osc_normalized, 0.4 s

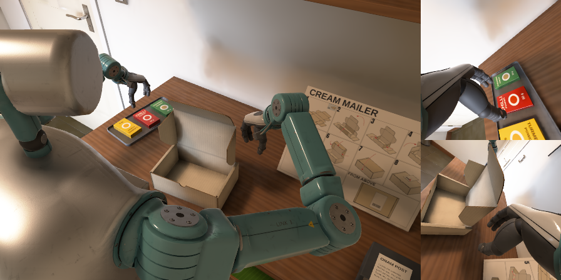R 525 -164 194, 0 0 -100, 52 85 0, 45, tips 15 17 124, 21 77 126, 4 77 125. L 632 367 112, 0 0 -100, -100 -6 0, 73, tips 15 -3 124, 21 -90 126, 4 -90 125. Base. Camera -126 -421 847, 63 39 -68, 50 -86 -3

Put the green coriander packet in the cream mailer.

[0.026, -0.009, -0.001, 0.001, 0.001, 0.039, 0.08, 0.000, 0.000, 0.000, 0.000, 0.000, 0.000, 0.000, 0.000, 0.000, 0.000, 0.000, 0.000, 0.000, 0.000, 0.000, -0.52, 0.000, 0.000, 0.000, 0.000, 0.000, 0.000, 0.000, 0.000, 0.000, 0.000, 0.070, -0.030]
